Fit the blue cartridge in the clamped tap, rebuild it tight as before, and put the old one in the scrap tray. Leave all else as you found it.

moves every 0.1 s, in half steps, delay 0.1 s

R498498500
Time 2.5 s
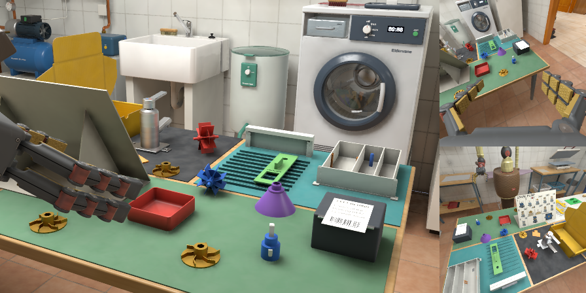C520 R466554373555552565570513430132e413414335

B503498500
B511491500
B521482499
B531473499
B539467499
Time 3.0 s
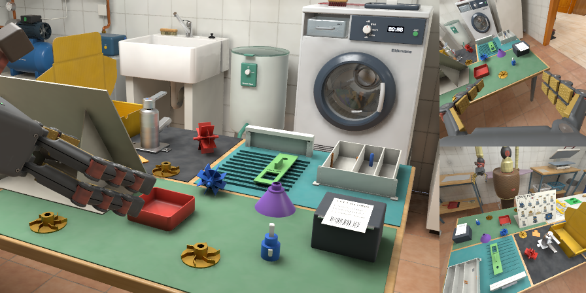C520 R473553378556552565570513430132e422414341

R505500505 B544462499
B546460499
B546461499
B543464499
B538468499
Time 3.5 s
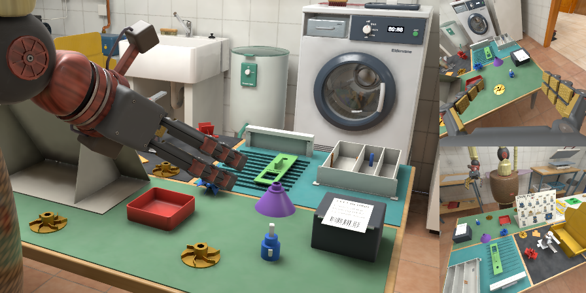C520 R498554397555553564570513429132e445414359

B529475499
B519484499
B508493499
hold
hold
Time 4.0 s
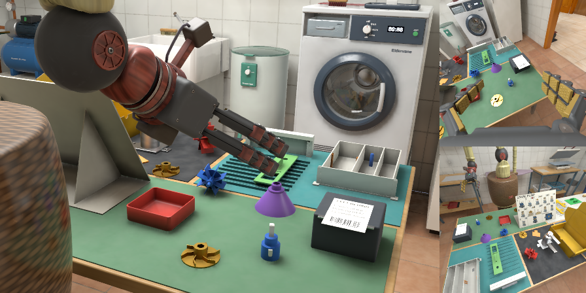C520 R507554404556553564569513429132e454413366

hold
hold
hold
hold
hold
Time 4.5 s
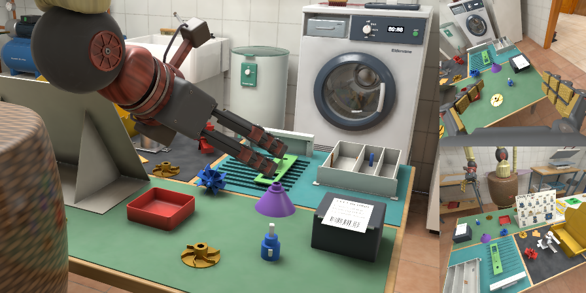C520 R507554404556553564570513429132e454414366

hold
hold
hold
R492498518490488492488
R484498537477474481500
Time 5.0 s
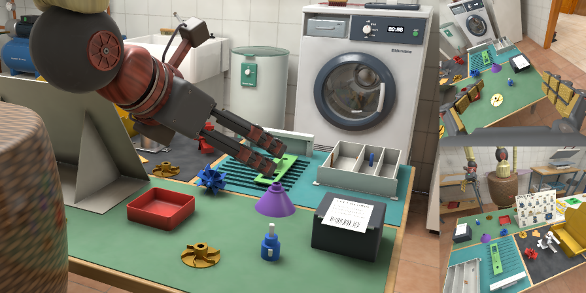C520 R506554405555553565572510431132e454414367

R476498557469460472500
R472496566463452465500
R471496577458442461500
R468498582457436457500
R466498584458432452500
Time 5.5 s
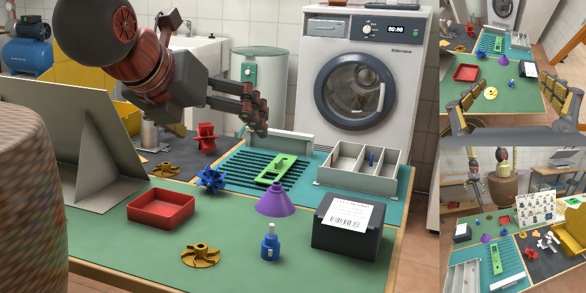C520 R501554420545559567589470467121e450411377

R464498584460430452500
R464496584462428451500
R466496584463426449500
R464496584465426449500
R464496584467424448500
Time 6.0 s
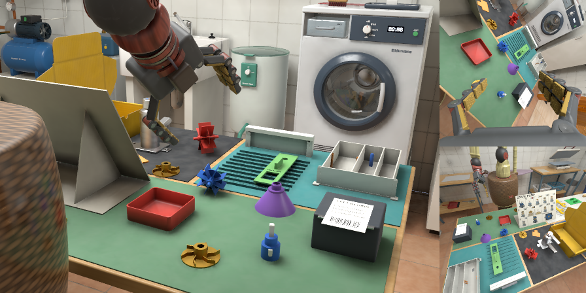C520 R492554443529567568565434537120e441408393

R465496586469422448500
R465496586471422447500e470498538
R463496589473420447500
R463496589473418445500
R464496591475416444500
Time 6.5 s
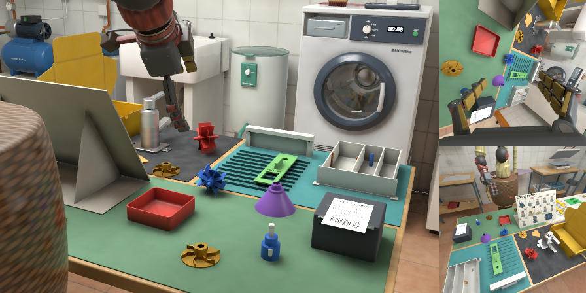C520 R482554468516576564479440577120e429408405

R462496593477416446500
R464496593479416445500
R465496595481414445500
R463494597481412445500
R461496597481410445500
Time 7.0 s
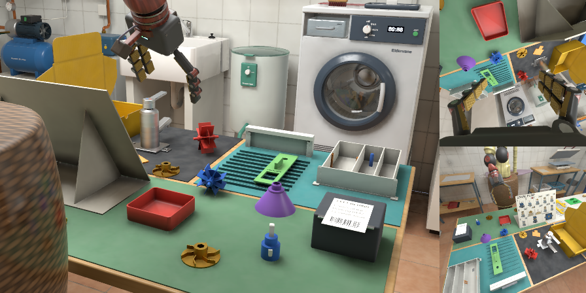C520 R473555493508582556409483539120e423411413

R462496599481410445500
R462496601483410446500
R463494603483410446500
R462494601483408446500
R462494601484410448500
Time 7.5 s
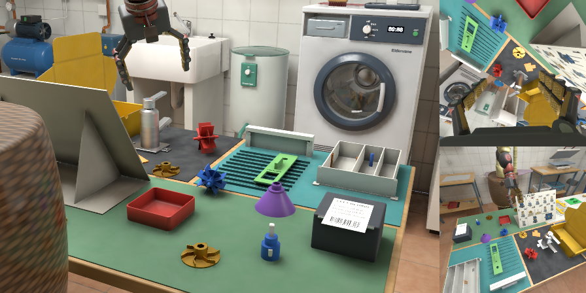C520 R464555516507587549410527466120e423413425

R462496599484412450500
R464494593485418454500
R467494586487424460500
R465496580485426462500
R466496582485424460500
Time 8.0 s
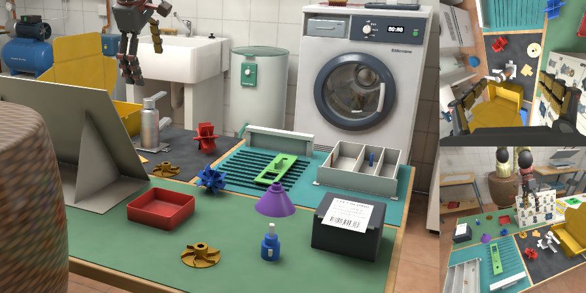C520 R455555541509591541474542413120e424411447

R464500584484422459500
R465510588482418457500
R465520588480412457500
R468532583480414457500
R472540574481420461500
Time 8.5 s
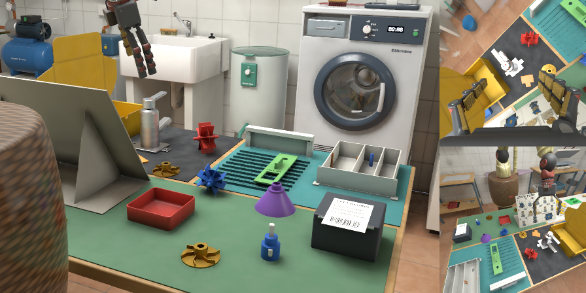C520 R446559564515593534555521419120e419419464

R479538552485438471500
R487526532492460481500
R494510512496480491500
hold
R503496495
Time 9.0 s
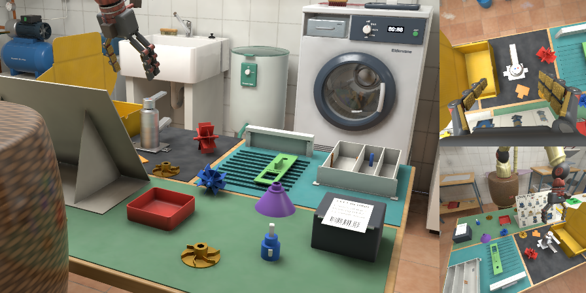C520 R442566575520593531585499447120e416429476

hold
hold
hold
R501496498
R503494495
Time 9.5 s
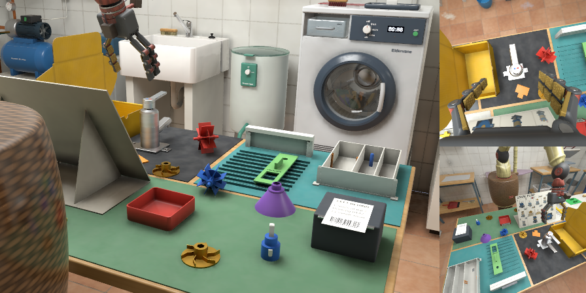C520 R442566574520593531585500447120e416430476

hold
hold
hold
R506512501504498499460
R513528501507494496460
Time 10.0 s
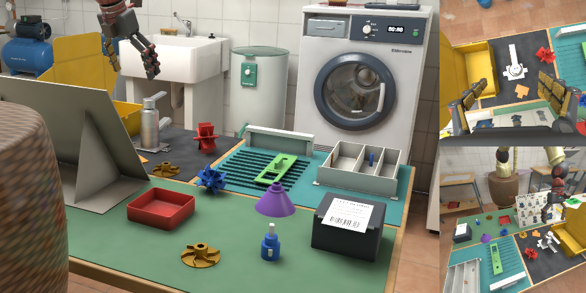C520 R443566574520593532585500447120e416429475

R521550503511492493460
R525558509513490493500
R521560510511492495500
R517550512507496496460
R513538511504498499460
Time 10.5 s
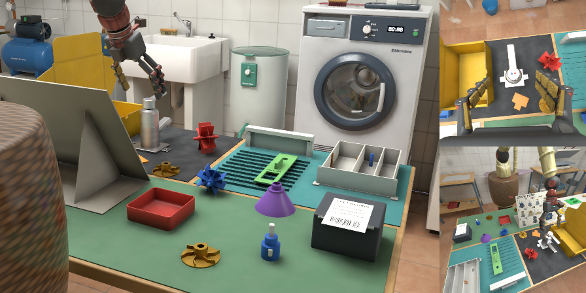C520 R448581577522589541588500453101e419440480

R509528510502500500462
R506518507502500500500
R503512505
R504506501
hold
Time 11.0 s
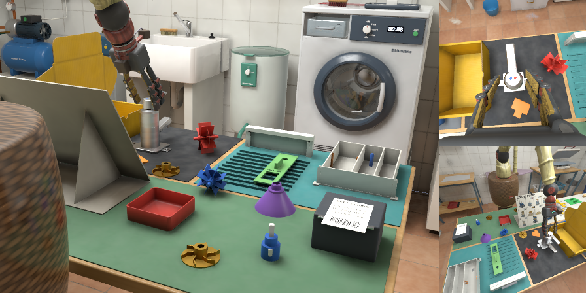C520 R449587580522588541589500454063e421446483

hold
R499496496500500500460
R499498496500500500460
R499498496500500500460
hold
hold
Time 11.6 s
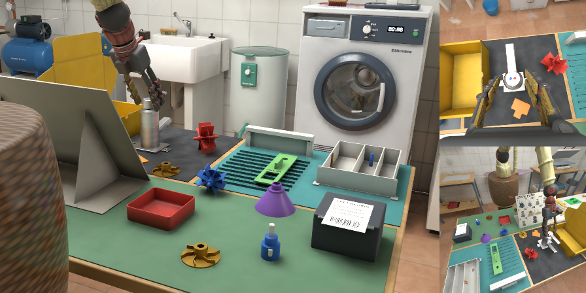C520 R449587580522588541589500454063e421446483

R501496496502500500460
R501496496502500500460
R501496496500500500460
R500496498500500500462
R500498498
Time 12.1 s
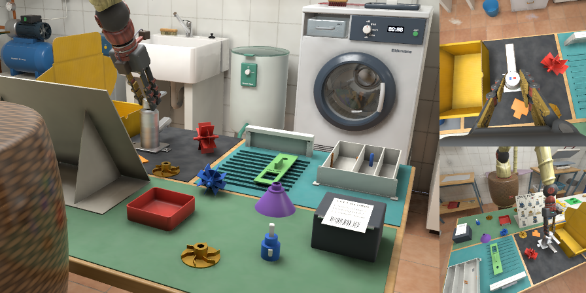C520 R450587580522588542589500454035e421446482

hold
hold
hold
hold
R501490498
R501480498
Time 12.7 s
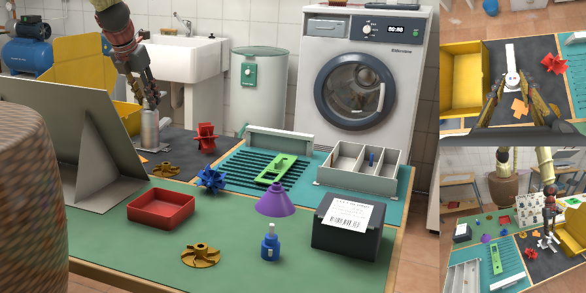C520 R449587580522588542589500454035e421446482

R501468498
R497462495
R482454484497502503500
R464456467491502506500
R440476454486502509500
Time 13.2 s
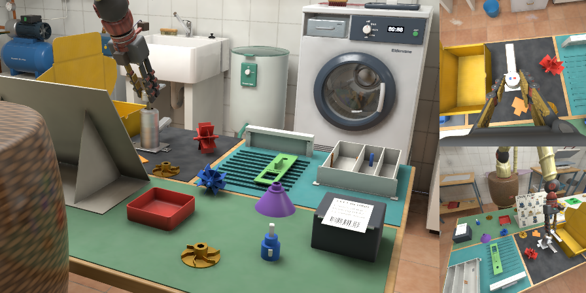C520 R447579578521589540588500453035e419437480

R423506442480502511500
R413522436476502512500
R413526436476502512500
R420536441478502511500
R430550447479502509500
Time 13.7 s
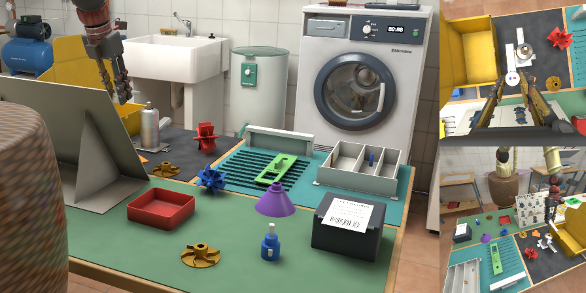C520 R427582564513596523587500451035e410434480

R452566462485502506500
R474580477
R491588490499500502500
R499586494
R501576498
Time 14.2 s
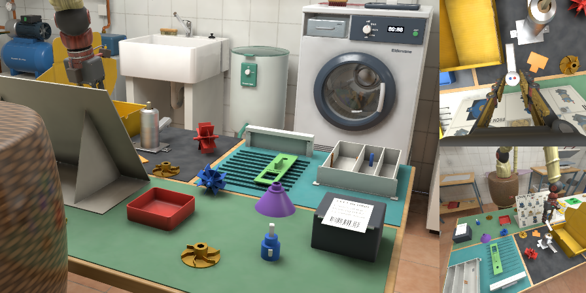C520 R418599557510599514587498450035e408444487

R501568496
R501550498
R501532498
R501514498500500500500
R501506498500500500519
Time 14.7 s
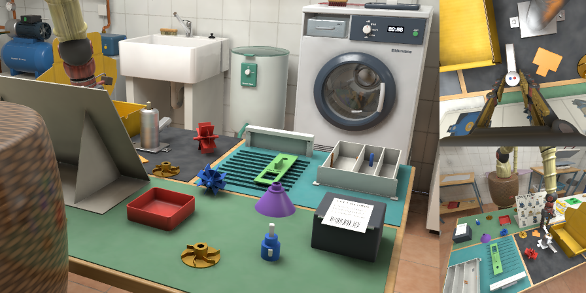C520 R418616557510598514587498451035e408456492

R501502498
hold
hold
hold
hold
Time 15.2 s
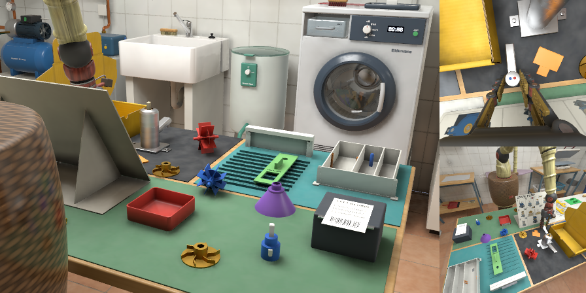C520 R418617557510598514587498451036e408457493

hold
hold
hold
hold
hold
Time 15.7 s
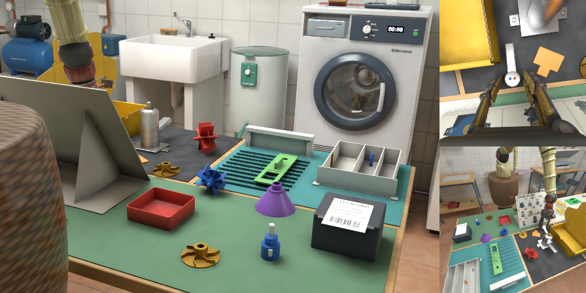C520 R418617557510598514587498451054e408458493

R501476498
R501452498
R501424498502500500500
R501412496504498499500
R500402498506498499500
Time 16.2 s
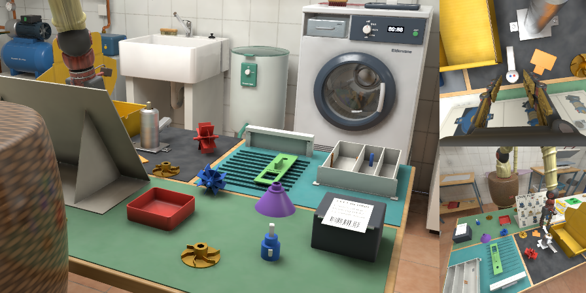C520 R418607557510598515587499451054e408451490

R504402499505498497500
R516406508507500496500
R534414521507502496524
R561434539507506496500
R583456555507508496500
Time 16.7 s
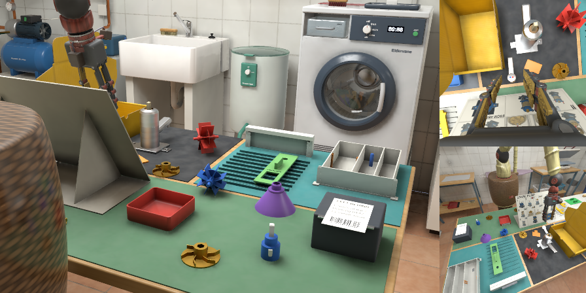C520 R422583560513597522587499451054e408434480

R593470563507510496500
R593474564509510496500
R588484560509508496500
R577502550507506494500
R550536529505504497500
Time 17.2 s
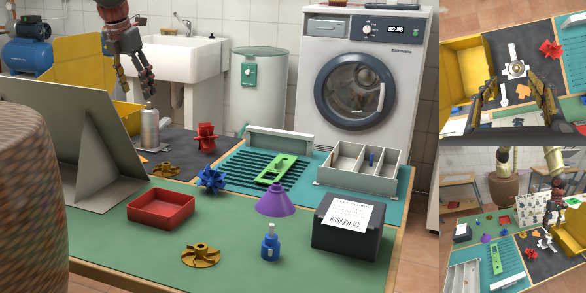C520 R445578577518595527583500444078e418437482

R522562513
R502570501
R498560499
R497544497
R499530494
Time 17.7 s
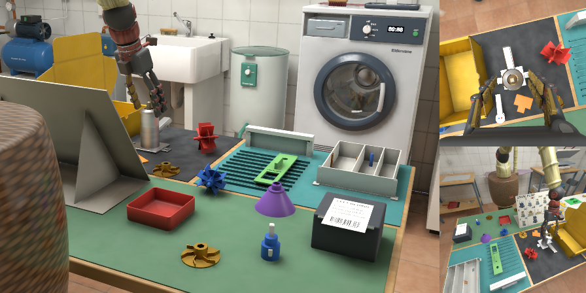C520 R450593580519594528582500443078e422449489

R501512496
hold
Re500508516
R500496498500500500460
R500498498500500500460
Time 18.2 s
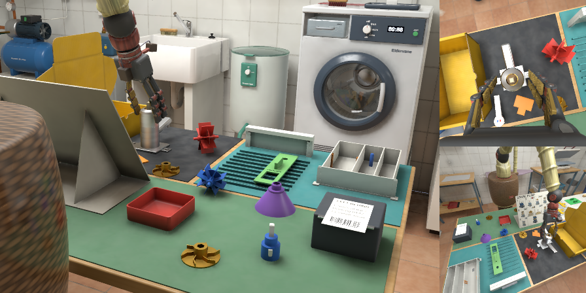C520 R450596580519594528582500443078e422452490

R499500496500500500460
hold
R501496496500500500460
R501496498500502500460
R501496498500502500460
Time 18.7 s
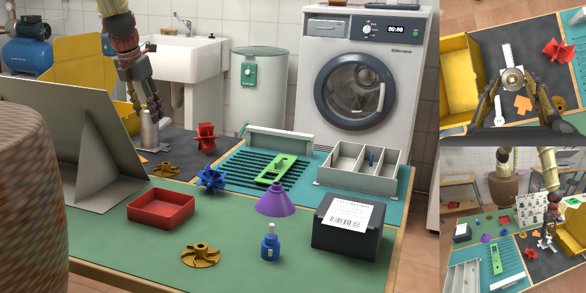C520 R449596580519594528582500443055e422452490

R501496498502500500490
R501496498502500500490
R501496498500500500490
hold
hold
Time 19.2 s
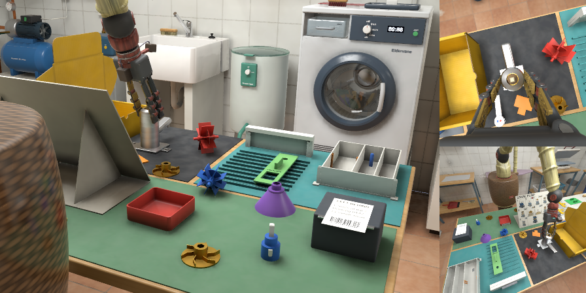C520 R449596580519594528582500443055e422452490

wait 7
R501486498
R501476498
R501462498
R501452496
R501442496
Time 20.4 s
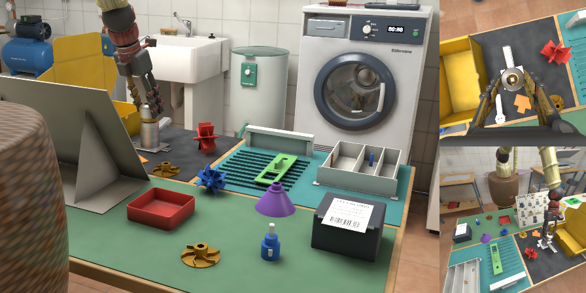C520 R449591580519594528582500443055e422449489

R503430497
R514426509500502500500
R532436521500506500500
R557470542500510500500
R576502560500512500500
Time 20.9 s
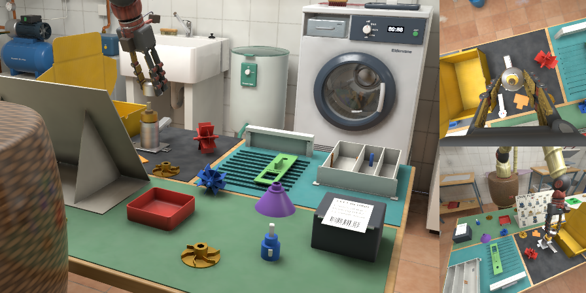C520 R455575585521594527580500440055e423443486

R585524566500512500500
R586524568502512500500
R580530561504512499500
R569544550504510499500
R549564532501506498500
